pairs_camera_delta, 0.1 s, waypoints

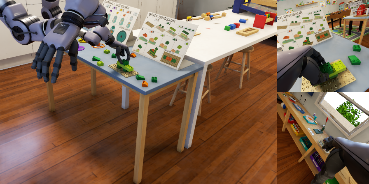R -215 -56 753, -15 91 38, -33 32 -89, 96, tips 15 -12 123, 26 105 124, 5 106 125, -16 106 122, -40 102 103. L -83 -185 1581, 18 96 22, -79 28 -55, 26, tips 15 -25 124, 22 -66 125, 5 -65 124, -12 -43 56, -28 -40 51. Base. Camera 677, 6 -87 -49

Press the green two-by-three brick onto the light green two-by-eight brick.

R: position x=+0 y=+0 z=-2 rotation rx=+0.2 ry=-0.2 rz=-0.5 thumb thumb_x=+0 thumb_y=+0 thumb_z=+0 | L: position x=+0 y=+1 z=-2 rotation rx=+0.1 ry=-0.3 rz=+0.3 grip=-14 thumb thumb_x=+2 thumb_y=-27 thumb_z=-9 index index_x=-1 index_y=+14 index_z=-4 middle middle_x=+0 middle_y=+13 middle_z=-5 ring ring_x=+0 ring_y=+0 ring_z=+0 little little_x=+0 little_y=+1 little_z=+0 | base forward=+0 left=+0 turn_left=+0.0
